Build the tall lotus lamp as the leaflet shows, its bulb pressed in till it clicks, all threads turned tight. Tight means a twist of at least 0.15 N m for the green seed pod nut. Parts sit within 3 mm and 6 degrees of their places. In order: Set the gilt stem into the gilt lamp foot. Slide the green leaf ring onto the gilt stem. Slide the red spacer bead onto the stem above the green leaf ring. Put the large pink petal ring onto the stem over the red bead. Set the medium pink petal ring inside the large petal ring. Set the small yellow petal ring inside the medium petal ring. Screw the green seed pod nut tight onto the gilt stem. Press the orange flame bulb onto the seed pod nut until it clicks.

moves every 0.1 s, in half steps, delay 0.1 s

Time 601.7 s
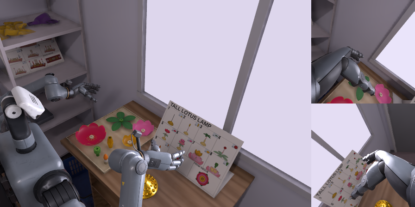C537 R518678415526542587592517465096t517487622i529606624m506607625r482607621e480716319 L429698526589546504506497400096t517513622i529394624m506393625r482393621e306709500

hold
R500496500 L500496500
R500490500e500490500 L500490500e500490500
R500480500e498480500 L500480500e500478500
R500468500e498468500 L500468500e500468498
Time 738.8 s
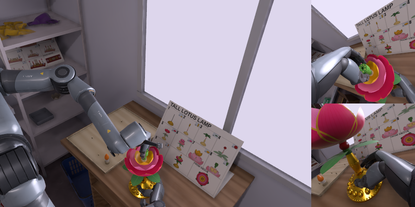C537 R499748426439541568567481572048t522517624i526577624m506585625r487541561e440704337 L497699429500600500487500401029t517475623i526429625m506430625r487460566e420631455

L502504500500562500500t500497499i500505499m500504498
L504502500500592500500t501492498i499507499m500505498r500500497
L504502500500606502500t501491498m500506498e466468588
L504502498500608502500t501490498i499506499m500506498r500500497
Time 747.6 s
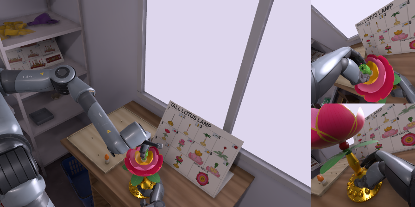C537 R499748426439541568567481572048t522517624i526577624m506585625r487541561e440704337 L497699429500600500487500401029t517476623i526430625m506431625r487460567e420631455

L502504500500560502500t500501500i500502500m500501500
L504504500500590502500t500496499i499507499m500503499r500500499
L504504500498606502500t501493498i499509499m500506498r500500497
L502502500498610502500t501490498e460476588
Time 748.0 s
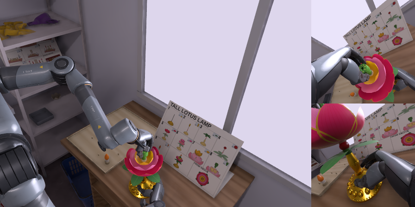C537 R499748425439541568567481572048t522517624i526577624m506586625r487541561e440704337 L496699429499600501441500419028t517475623i526430625m506431625r487460566e417627464

L502502498500578500500t501489497m500506498r500500497
L502502498500534500500t501489497r500500497
Li499507498r500500497
Lt501490498i499508498r500500497
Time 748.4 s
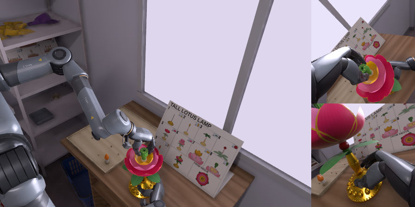C537 R499748426439541568567481572049t522516624i526577624m506585625r487541561e440704337 L496699429499600501411500455026t517474623i526430625m506431624r487460562e411623477

Lr500500497
L504502500498528502500
L502502500498568502500r500499497e474490539
L502502500498594502500
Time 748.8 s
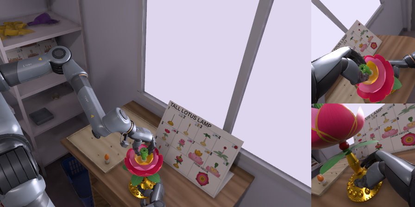C537 R499748426439541568567481572048t522516624i526577624m506585625r487541561e440704337 L496700429499600501405499469026t516474623i526431625m506431624r487460559e410623479

L502504500500604502500i499507499e474482531
L502504498500594502500t501495499i500503499m500503499r500500501e488460503
L502502498498574500500t500501500i500500499m500500501r500501501e499462490
L504502500498562500500i500499500m500499500
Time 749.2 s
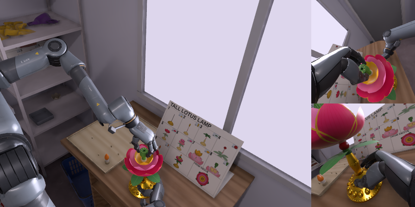C537 R499748426439541568567481572049t522516624i526577624m506585625r487541561e440704337 L496700429499600502408499538027t516474623i526431625m506431624r487459558e405618485

L504502500500554502500t500502500i500498500m500498500e502534508
L504504500500514502500t500502500i500497501m500498500
L504504502500468502500t500502500i500497500m500497500e498488498
L504502502500444502500e496500506
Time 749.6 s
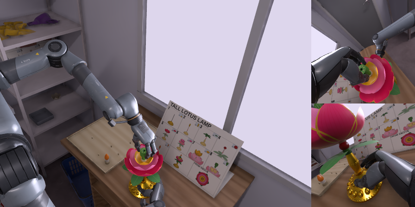C537 R499748426439541568567481572048t522516624i526577624m506585625r487541561e440704337 L496700429499600501418499557032t516477623i526428625m506429625r487460558e405619485

L504502500500434500500
L506502502500420498500r500500503
L506504500498408498500t501501500r500500505
L506502498498400500500r500500505
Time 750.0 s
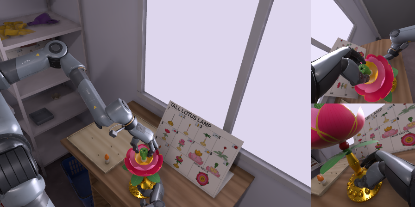C537 R499748426439541568567481572048t522517624i526577624m506586625r487541561e440704337 L496700429499600501400499506035t516478623i526427625m506427625r487460560e405620485

L508502500500394500500r500500505e539510442
L506504500500392500500t500501500r500500503e546510424
L506502500500390500500r500500502
L504502502500390502500r500500501
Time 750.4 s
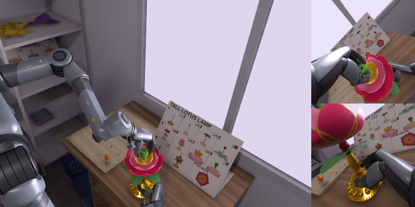C537 R499748425439541568567481572048t522517624i526577624m506586625r487541561e440704337 L496699429499600500425499434036t517479623i526427625m506427625r487460565e413624475

L504504502500396502500t500498500i500502500m500503500r500500501e533530408
L502506500500418502500t500496500i500505500m500505500r500500501
L502504500500448502500t500496500m500505500
L502504502500490502500t500496500i500499500m500505500
